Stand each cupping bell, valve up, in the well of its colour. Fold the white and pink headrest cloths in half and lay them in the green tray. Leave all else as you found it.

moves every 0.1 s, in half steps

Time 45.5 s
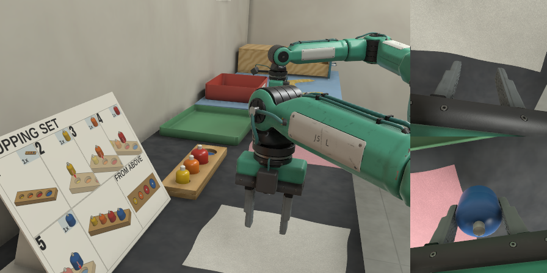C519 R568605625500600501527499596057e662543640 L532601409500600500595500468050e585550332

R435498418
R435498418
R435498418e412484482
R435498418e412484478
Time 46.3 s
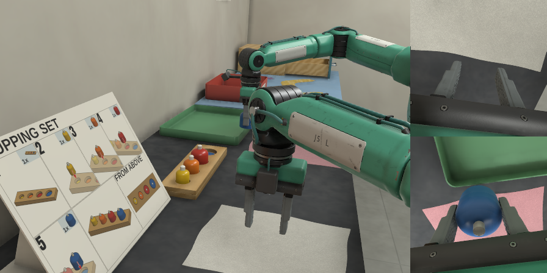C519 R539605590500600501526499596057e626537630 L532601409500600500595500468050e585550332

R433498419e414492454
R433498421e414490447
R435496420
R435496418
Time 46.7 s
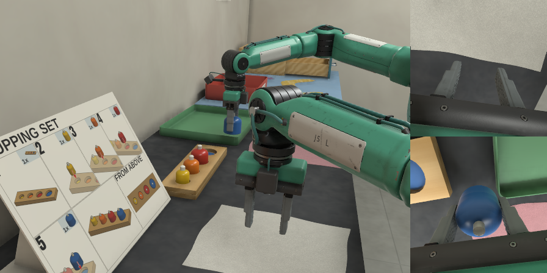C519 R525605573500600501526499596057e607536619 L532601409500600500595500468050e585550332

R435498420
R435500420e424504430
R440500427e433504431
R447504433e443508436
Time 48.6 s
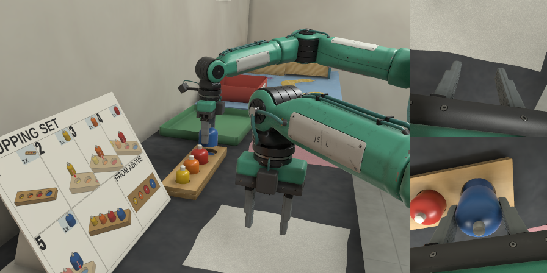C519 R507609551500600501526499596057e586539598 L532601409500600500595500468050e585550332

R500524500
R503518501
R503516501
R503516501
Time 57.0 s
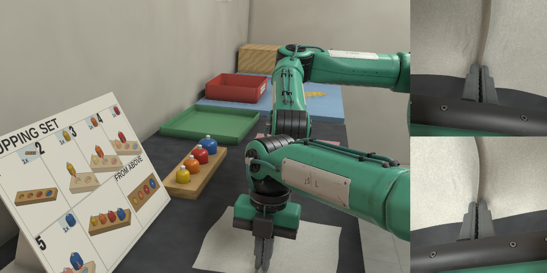C519 R549620456501600500405500533002e567547546 L533621411501600500595499468002e582554333

R504418499 L505418502
R504406499e504450500 L504404500
R502400499e506444500 L503400501
R500396500e508444499 L503398501
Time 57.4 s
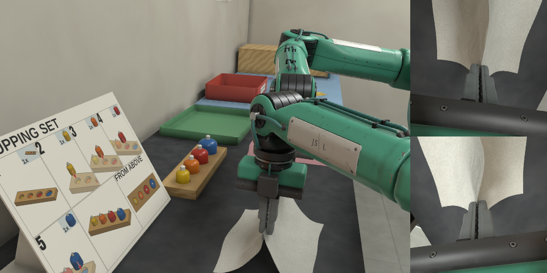C519 R549600456500600500405500532002e568536547 L533601411500600500595500468002e583550332

R501400502e508452499 L503400501
R503406501e509454496 L504404500
R503416501 L505416502
R503438501 L503438503
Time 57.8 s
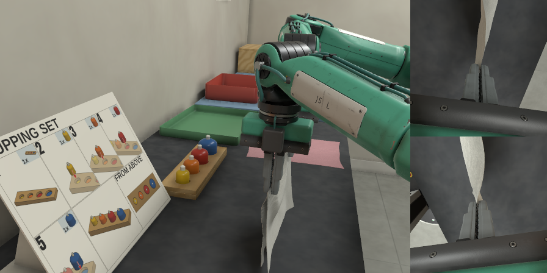C519 R549581456500600500405500532002e570526547 L533582411500600500595500469002e582547333

R503460501 L501458502
R501480502 L503480501
R501492502 L503492501
R503498501 L503498501
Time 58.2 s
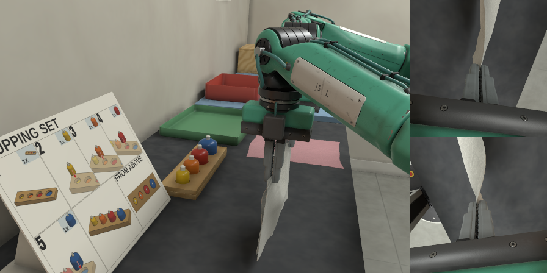C519 R549577456500600500405500532002e570523547 L533578411500600500595500469002e581546334

hold
hold
hold
hold
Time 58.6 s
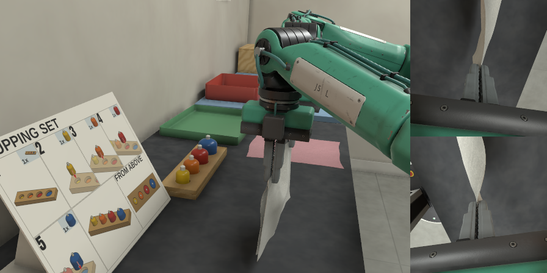C519 R549577456500600500405500532002e570523547 L533578411500600500595500468002e581546334

B501496499
B504487496
B508475492
B511463487
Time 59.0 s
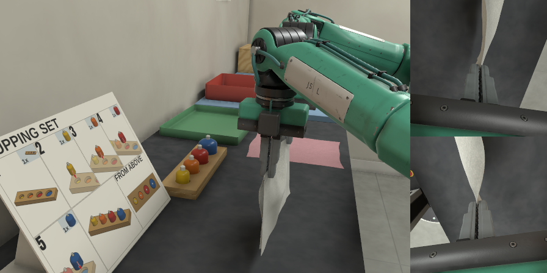C519 R549577464500600501406500534002e571523554 L532579420500600500594500467002e579546341

B513454484
B516446482
B518440480
B518437479
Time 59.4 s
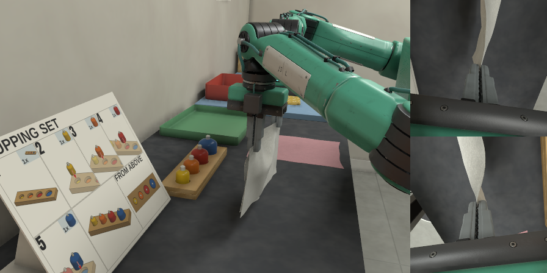C519 R548577496500600500408500539002e575523582 L529578453500600500592500462002e572545369

B518437478
B518438479
B517442480
B514450483
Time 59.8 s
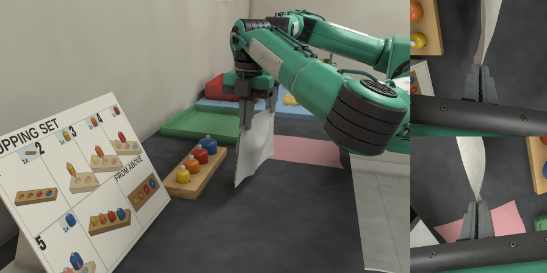C519 R550577530500600500411501545002e582523614 L528578488500600499590500456002e566546402

B512459485
B509468489
B506480493
B503491497
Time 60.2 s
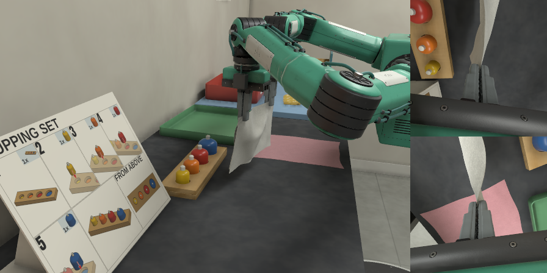C519 R552577546500600500412500547002e587523631 L529578505500600499589500454002e563546420

hold
hold
hold
R504498505500500500500
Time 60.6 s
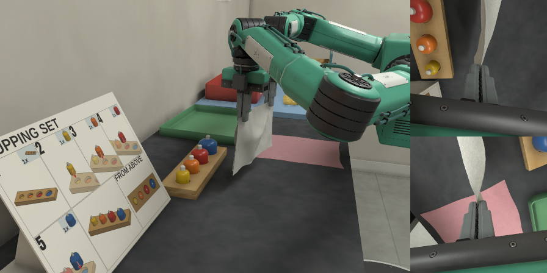C519 R551577545500600500412500547002e587523632 L528579504500600500589500454002e563546421

hold
hold
hold
hold
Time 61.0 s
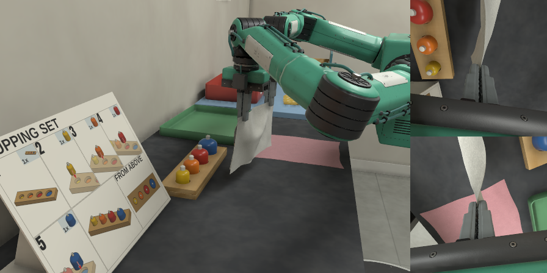C519 R551578545501600500412500547002e587523632 L528579504500600500589500454002e563546421

hold
hold
R494494519501500502500 L494494519501500502500
R483490541501498504500 L487490539501498504500
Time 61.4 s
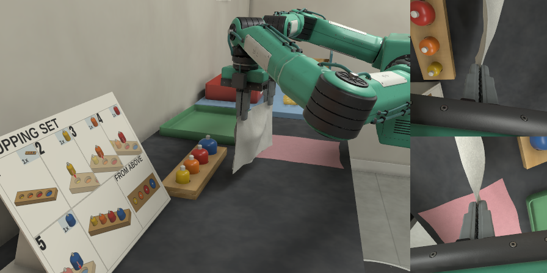C519 R550577548500600501412499547002e587523633 L527578506499600500589501454002e562545422

R470486567502498506500 L476484565502498506500
R460482586503498507500 L464480584503498507500
R453478597504496509500e523488555 L459478595504496509500
R451476602506496511500 L459476599504496511500
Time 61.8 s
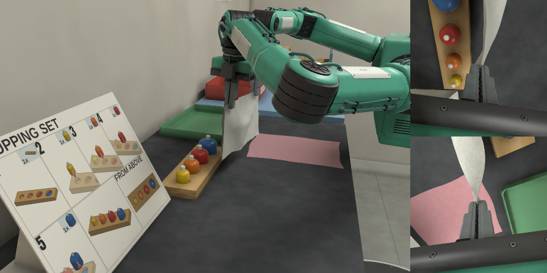C519 R541573566494600502411494544002e591522644 L519574524494600502590506456002e550543434

R451476602506496511500 L459476599504496511500
R451478602504496509500 L459478599505496509500e451478585
R452482604504496509500 L457482600505496509500
R452486604504496511500 L457484600504496511500
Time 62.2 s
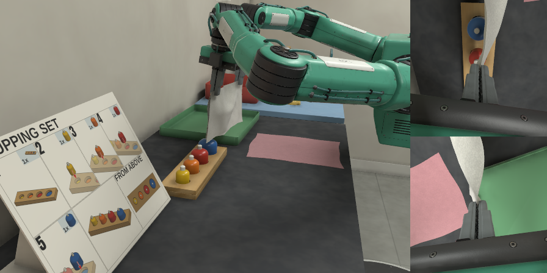C519 R529569588487599505410486541002e596522655 L509571545487599505590514459002e539539452

R450488605506496511500e525502542 L457488600504496511500
R450492605506498511500e520504535 L457492600504496511500
R451496602504496511500e517510534 L455496601504496511500
R450500605504496511500e517516532 L456500603504496511500
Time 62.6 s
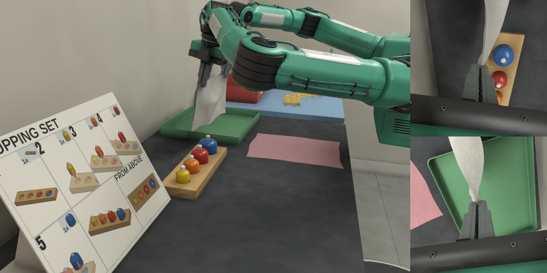C519 R518568610480598507410478538002e601523664 L499570567480598507590521462002e532536472

R450504605504496511500e514514527 L457504602506498511500
R451508602504496511500 L456508598506498511500
R452510604506496511500 L456510598504496511500
R450512605505496509500 L457512600504496511500
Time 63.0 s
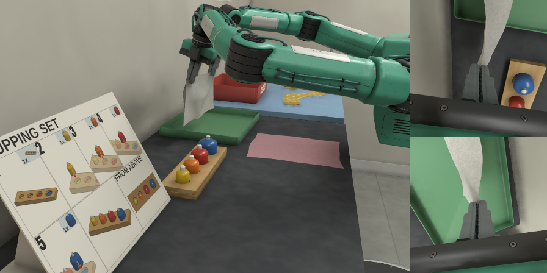C519 R506571632473596510411471535002e604526669 L489572588473596509589528465002e529536492

R449514603504498509500 L457514600504496511500
R451514602504498511500e498522507 L454514599506496511500e508502604
R452512599504496511500e496520501 L456512598506496511500
R452510599506496511500e489524494 L455510596504496511500
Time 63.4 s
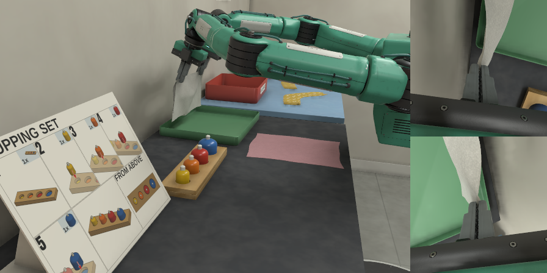C519 R495574654466593511412465532002e604530671 L479575609466593511588536469002e531536513

R453512595506496511500e484524487 L458512593504498511500
R456510587504496511500 L461512583504498511500
R467508564 L470510563504498509500
R479502540502498506500 L481506539502498506500
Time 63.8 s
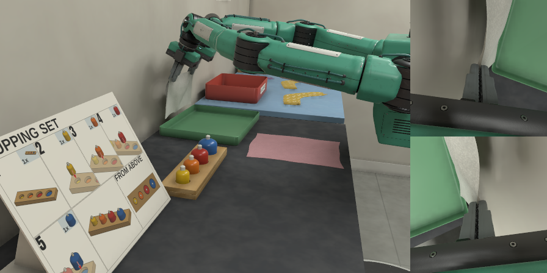C519 R486577671461591512413459529002e602535669 L472577626460591512586541471002e537538535

R491498516 L490502514
L498498501
hold
R502498495
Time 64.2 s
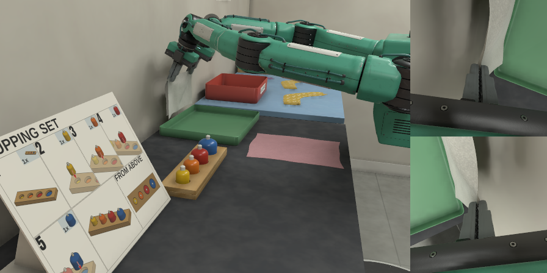C519 R485577672460591513414458528002e601535669 L471578627460591513586542471002e538538539

hold
hold
R502498495
R502498493 L502500495
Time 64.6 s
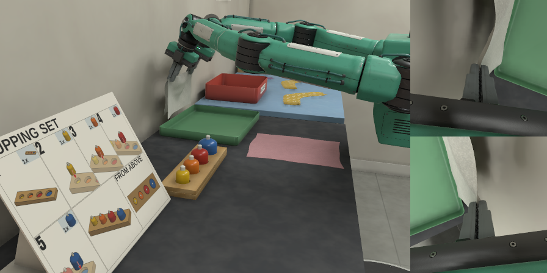C519 R485577672460591513414458528002e601536669 L471578627460591513586542471002e538538539

hold
hold
hold
hold
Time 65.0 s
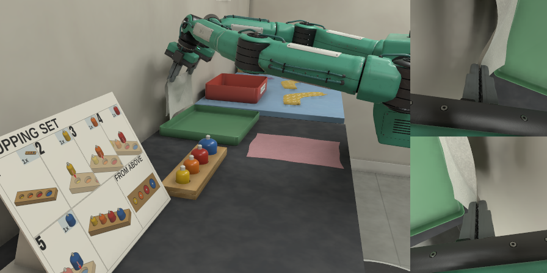C519 R485577671460591513414458528002e601536668 L471578627460591513586542471002e538538538

hold
hold
R504514499 L503512497
R506532500 L506532498
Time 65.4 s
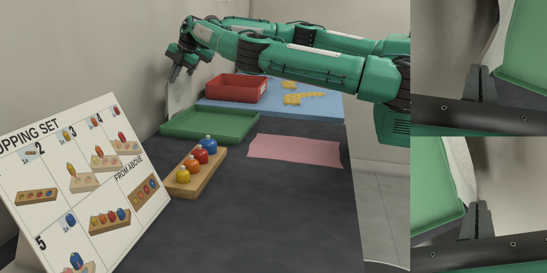C519 R485579671460591513414458528002e601536669 L471580627460591513586542471002e538539538

R515554499502500499500 L512554498503498501500
R524566495 L522566496
R541568489e527528537 L538568488e483532472
R551560483e535520542 L551562483
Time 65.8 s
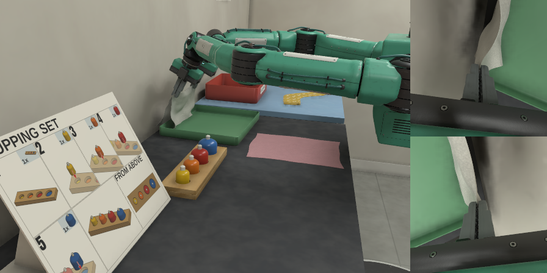C519 R491593670460591514414458528002e605542675 L476594626459590513586543472002e535545532

R559558480e537520541 L559556480
R561558479500500500500 L559558480
R556556479 L555558481
R552554480 L553554482
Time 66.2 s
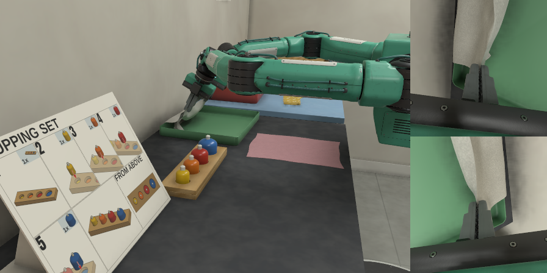C519 R503605666460590514414457528002e614545685 L489606622459590514586543472002e532551524

R552552480 L552552480
R553550482 L552550480
R551544483 L551546483
R547536484e521512516 L547536484
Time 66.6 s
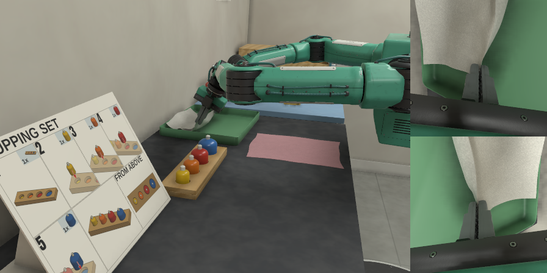C519 R513615663460591514414458528002e621550690 L498616619459590514586543472002e531556518

R539524485e515506511 L540528487
R530516489e512506508 L528516489
R516508492 L516508492e500502500
hold
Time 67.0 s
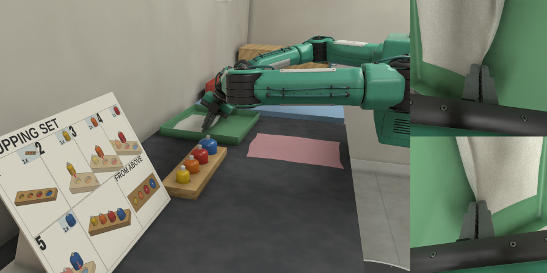C519 R519619661460591514414458528002e624550693 L504620617459590513586543472002e530558516

R501498497
L502498499
hold
R502496499
hold
R500494500 L502496499
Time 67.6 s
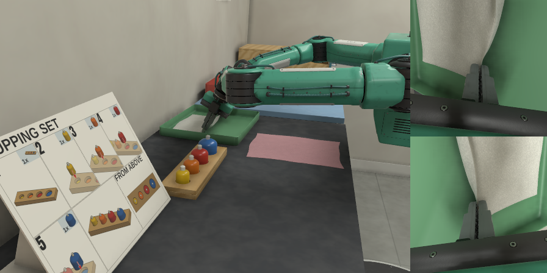C519 R519619661460591514414458528002e624550693 L504620617460590514586543472002e530558517

hold
R502496499
hold
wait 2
R501498497500500500524 L501498497500500500524
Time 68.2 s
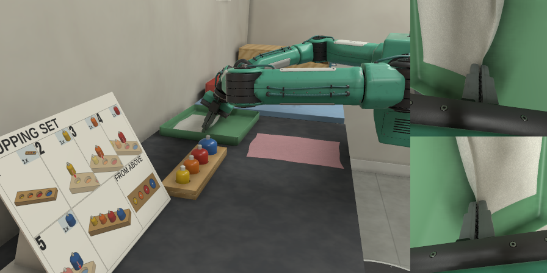C519 R519619662460591514414458528002e624550693 L504620617460590514586543472002e530558517

hold
hold
hold
R506488498 L506490498
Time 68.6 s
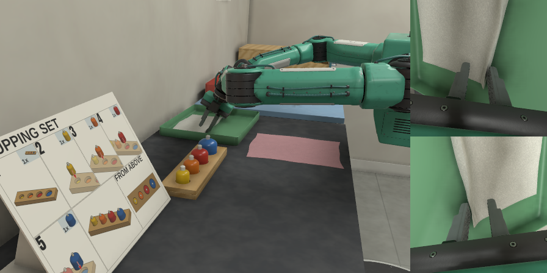C519 R519619661460591514414458528026e624550693 L504620617460590513586543472026e530558517

R513472495 L511474496
R527450487500500500524 L524454489500500500524
R544432475 L538436481
R562436459498500494500 L555438464499500496500
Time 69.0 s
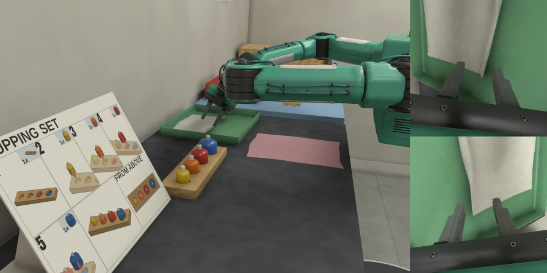C519 R524610659460591513414458528050e628546695 L509612615460590513586543472050e530554514

R578458440495498487500e518472508 L571456445496498489500e496476461
R587480426495498482500e513478506 L581478431496498484500e492486450
R592492420495496481500e504484500 L582488424495498482500e493498447
R592494420495496481500 L584494423494498483500e495502448
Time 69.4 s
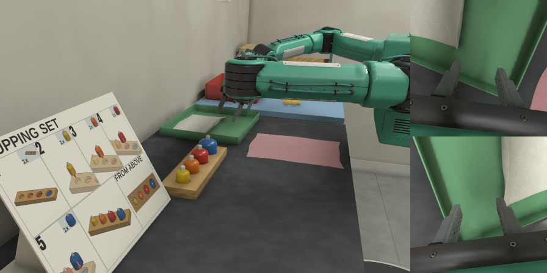C519 R542604645470595510409468528050e632541697 L525605602468594511590534472050e528550504

R592494422493498481500 L585494425494498483500e497502452
R592492422493498481500 L585494425494498483500e497502454
R594492421493498481500 L584496423494498483500e499504453
R593492419495498481500 L585494425495498482500e499504453
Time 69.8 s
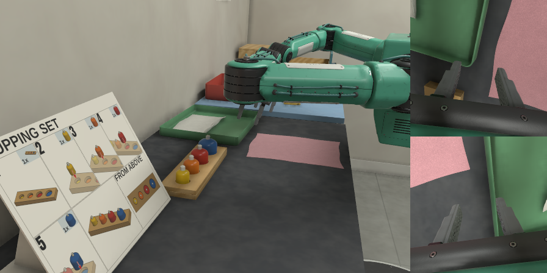C519 R562602629482598505406481527050e632538697 L543604586479597507593522472050e528550493

R592494420495498481500 L585494425495498482500e503504456
R589494423493496481500 L587494424494498483500
R586492427494496483500 L587494424494496483500
R573494438494498485500 L584494427494496483500
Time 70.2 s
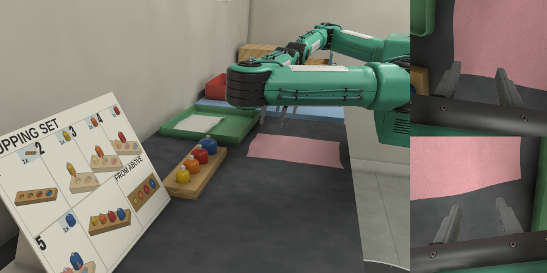C519 R581601614494600502403494525050e628537694 L560602571490599503596511474050e529551484

R553496454496500489500 L577494432494498483500
R531498473497500493500 L564494443495500487500
R513498489 L547496461496500491500
L530498478497498493500
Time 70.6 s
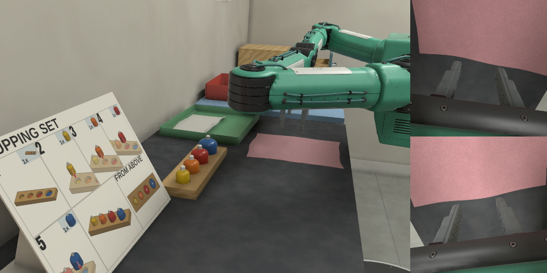C519 R588600608500600500403500525050e626537692 L574601559499600500597501474050e530552478

R502500499
hold
hold
hold
hold
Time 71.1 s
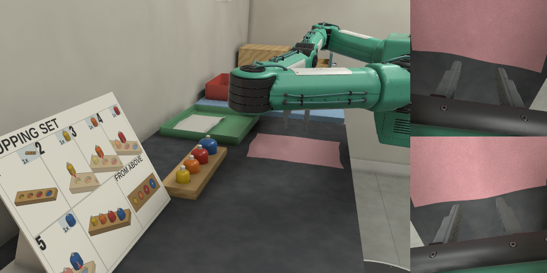C519 R588601608500600500403500525050e626537692 L575601558501600500597499475050e530552477

hold
R502500499 L502500499
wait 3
R503516497 L504516499
R505536496 L504536499501500502500
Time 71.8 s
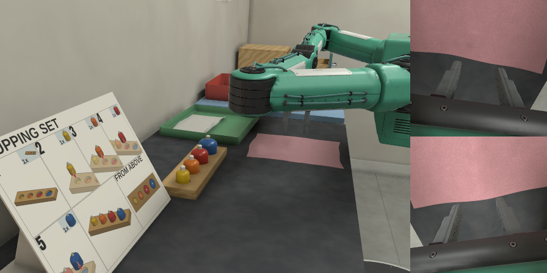C519 R588603607500600500403500525050e625538692 L575603558500600500597499475050e530553477

R507558495e490526497 L504560500e500528500
R509570495e490534497 L505572502
R509568495 L504570500
R505558496 L502558499
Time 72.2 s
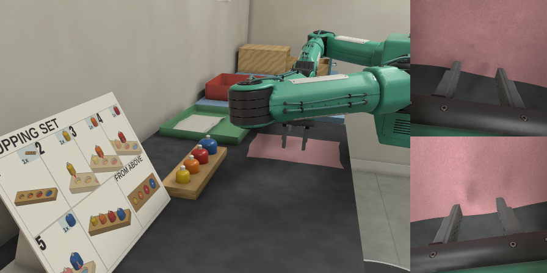C519 R589617607500600500403500525050e623545692 L576618558500600500597500475050e530560477

R504546499 L502546499
R502534499 L502536499
R500518500 L502518499
L502504499
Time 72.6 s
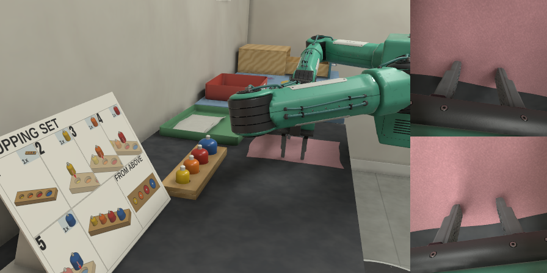C519 R589624606500600500403500525050e623550691 L576624558500600500597500475050e531565477

hold
R502498499
hold
R502500499 L502500499
R502502499 L502502499
R502504499 L502504499
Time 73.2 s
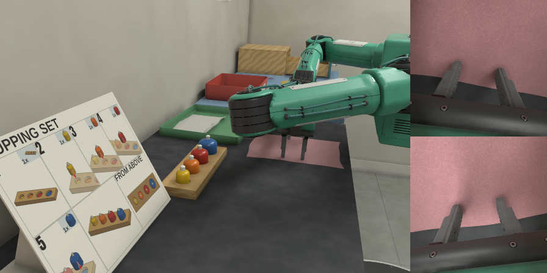C519 R589624606500600500403500525050e623550691 L576625558500600500597500475050e531565477

R502504499 L500504500
L500504500
L500506500
hold
hold
